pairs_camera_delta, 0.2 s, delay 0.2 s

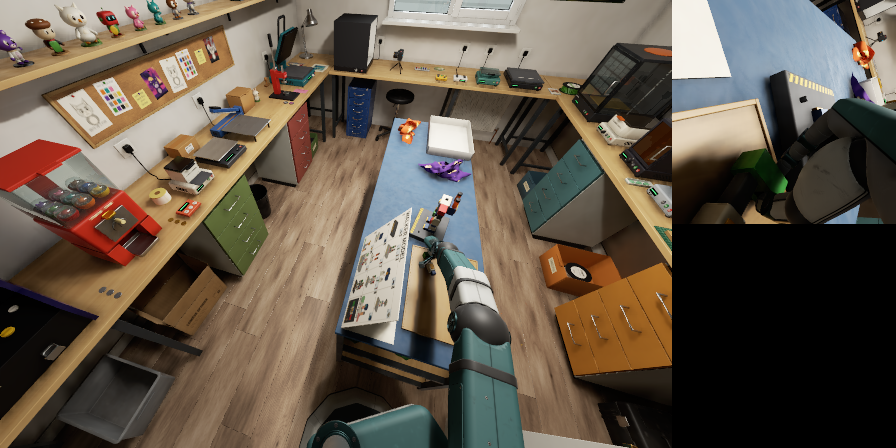R 419 128 982, 35 55 75, -10 -78 62, 10, tips 15 29 125, 15 63 125, 7 44 72. Base. Head 77 52. Camera 1688, 0 -62 -79

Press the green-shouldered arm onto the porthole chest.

position x=+11 y=+3 z=-2 rotation rx=+0.5 ry=+0.2 rz=+17.2 grip=-2 thumb thumb_x=+0 thumb_y=+1 thumb_z=+0 index index_x=+0 index_y=-2 index_z=+0 middle middle_x=+0 middle_y=+0 middle_z=+0 | base forward=+0 left=+0 turn_left=+0.0 | head pan=+0.0 tilt=+0.1
